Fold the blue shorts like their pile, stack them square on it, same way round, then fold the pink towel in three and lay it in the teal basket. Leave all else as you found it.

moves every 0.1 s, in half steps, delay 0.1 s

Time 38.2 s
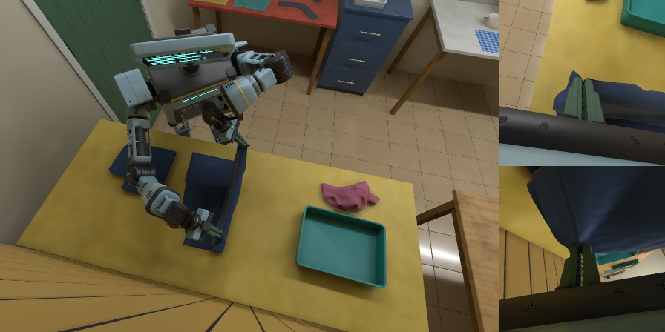C562 R480743301567573483531493595004e391728362 L503720394563576484476500403003e531653440

R542542491497498498500 L543540489497500490500
R537550490 L538550488499500492500
R530550493500500497500 L530550493499500492500
R522542494500500497500 L524542495
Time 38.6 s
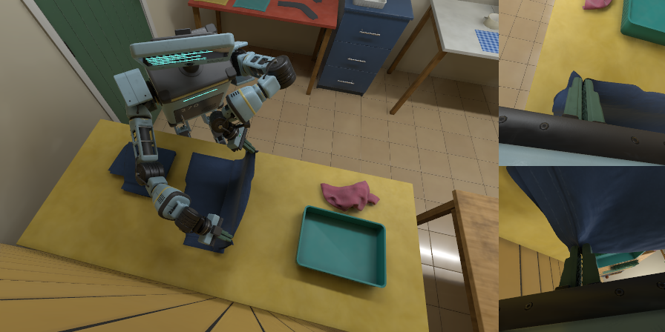C562 R487752299568571483530494595004e399729364 L510729392567572483476500403003e533659438

R512530497 L514530498498500496500
R508518499 L507520498e495506494
R506510499 L503510500
hold
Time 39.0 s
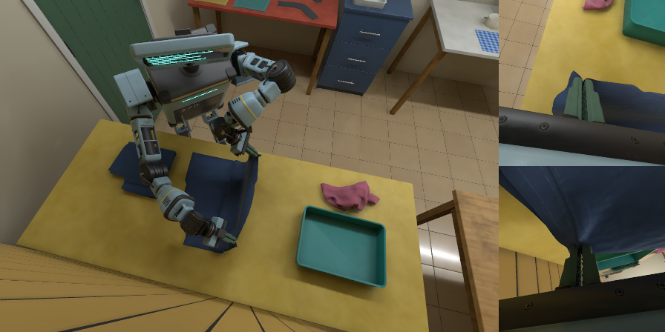C562 R489757298568571483530494595004e401730365 L512734391568571483476500403003e533661437

hold
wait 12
R500494500 L500494500
R500488500 L501486498
R500480500 L502474497
